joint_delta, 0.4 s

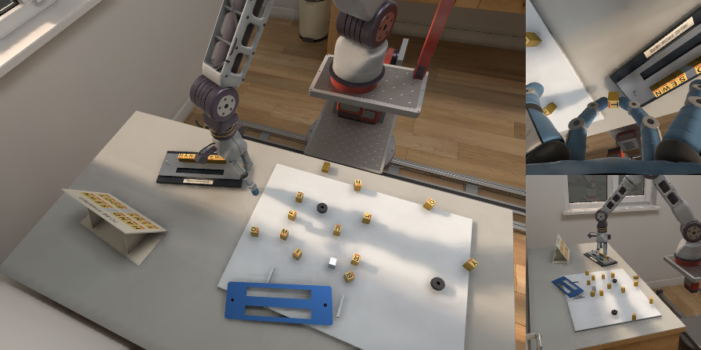R joints 23 33 108 0 40 87, 780 -208 86, 0 1 -100, -36 -93 0, 126, tips 18 -98 131, 18 104 128, -18 14 149, -18 -15 149. Torso joints 386. Camera 1184 109 758, -50 -29 -82, -39 92 -8

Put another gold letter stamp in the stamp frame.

R565522457494515825500i500500501m500489496r500511496
